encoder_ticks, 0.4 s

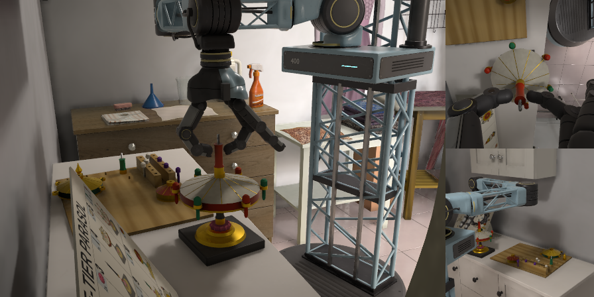R joints 30 90 91 102 -90 91 -87, 693 220 1006, 0 1 -100, -94 34 0, 23, tips 0 -24 158, 30 125 157, 0 22 160, -30 123 159. Torso joints 636. Base. Camera 1204 899 1283, -58 -76 -30, -79 61 -2
2385,3075,3084,3213,1025,3080,1056,23,0,-24,158,30,125,157,0,22,160,-30,123,159,636,0,0,2048

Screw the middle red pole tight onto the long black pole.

2386,3074,3083,3216,1026,3079,1076,11,0,-21,158,30,124,157,0,14,160,-30,125,157,636,0,0,2048
